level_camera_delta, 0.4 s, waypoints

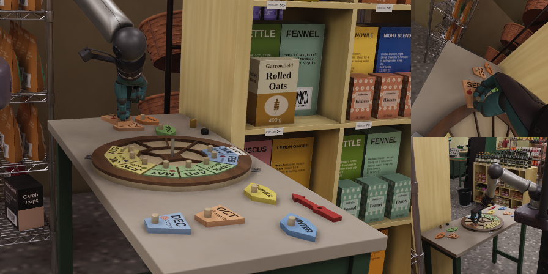R -193 350 1482, -4 99 10, -6 -10 99, 4, tips 15 36 124, 24 56 125, 5 55 125, -10 43 56, -22 42 51. Base. Camera 437, 1 26 97, 100 -5 0

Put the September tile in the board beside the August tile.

R555525432503449504496t501510497i499494498m500496498r500500500l500500500 B500500500
